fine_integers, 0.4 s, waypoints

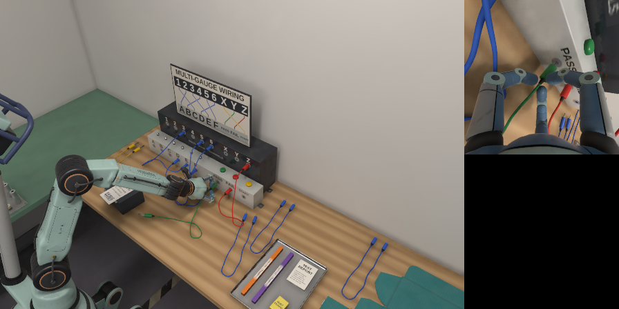R 622 -169 42, 77 -1 -64, 31 -87 39, 16, tips 0 -15 132, 14 8 133, -14 8 132. Base. Camera -168 -976 1186, 58 50 -65, 64 -77 -3
62188,-16927,4219,25689,6801,11980,1580,0,-1520,13216,1426,833,13286,-1374,816,13248,0,0,0

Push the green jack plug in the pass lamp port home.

62191,-16933,4178,25694,6797,11973,807,0,-895,13321,1526,833,13286,-752,445,13263,0,3,1
